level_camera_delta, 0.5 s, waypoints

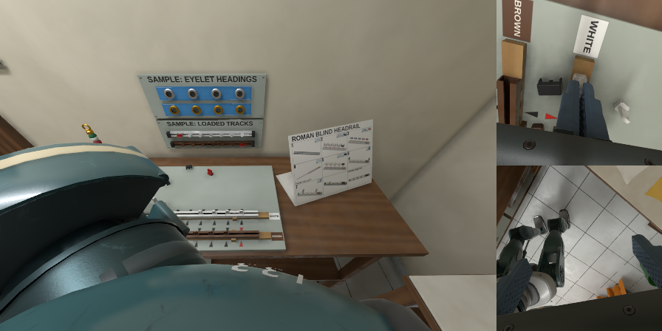R 405 123 -112, 0 100 0, 77 0 -64, 110. L -420 546 337, 6 100 1, -2 -1 100, 3. Base. Head 40 43. Camera 614, 0 68 73, 100 0 0

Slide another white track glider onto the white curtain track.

R500500500 L633500502500500506497 B500500500 E500500
